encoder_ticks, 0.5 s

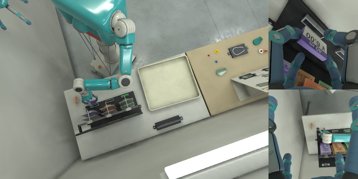R joints 145 40 -85 64 141 -115 -25, 333 -68 620, 0 0 -100, 0 100 0, 126, tips 0 -73 123, 72 0 123, 0 72 123, -72 0 123. L joints 45 35 -44 97 30 -106 98, 516 269 81, 29 34 -90, -57 -69 -44, 48, tips 0 31 123, 32 0 123, 0 -31 123, -33 0 123. Torso joints 459. Base. Camera 413 577 1201, -13 -8 -99, -53 85 0
3696,2502,1081,2779,3657,736,1767,126,0,-73,123,72,0,123,0,72,123,-72,0,123,2565,2449,1547,3147,2389,840,3159,48,0,31,123,32,0,123,0,-31,123,-33,0,123,459,0,0,2048

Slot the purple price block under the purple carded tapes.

3697,2502,1081,2779,3657,736,1767,126,0,-73,123,72,0,123,0,72,123,-72,0,123,2598,2407,1479,3052,2323,813,3166,48,0,31,123,19,0,119,0,-31,123,-20,0,119,459,0,0,2048
